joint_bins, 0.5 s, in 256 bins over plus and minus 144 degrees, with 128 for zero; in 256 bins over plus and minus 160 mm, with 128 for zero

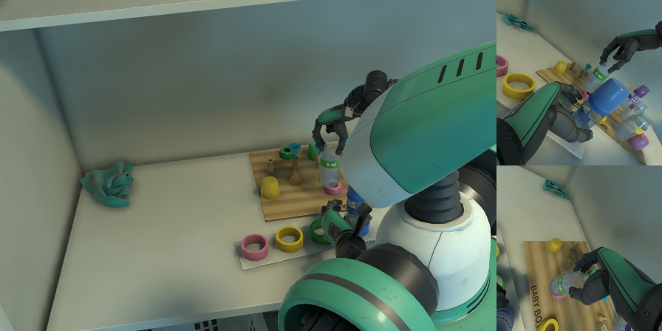R joints 120 98 -111 122 74 -60 25, 449 -384 170, 1 -1 -100, 100 6 0, 30, tips 16 22 124, 24 65 125, 6 67 125, -10 42 56, -22 42 51. L joints 19 2 -72 104 -28 -41 119, 320 -290 78, 5 -94 -34, -100 -5 0, 66, tips 15 -5 125, 24 -86 126, 6 -87 126, -10 -43 59, -22 -40 52. Torso joints 255. Base. Camera -126 545 883, 56 -60 -57, -76 -65 -6

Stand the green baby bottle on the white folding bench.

126 108 126 125 122 130 147 40 128 128 128 128 128 128 128 128 128 128 128 128 128 128 128 127 137 129 136 131 129 127 178 128 128 128 128 128 128 128 128 128 128 129 132 128 129 131 131 128 128 128
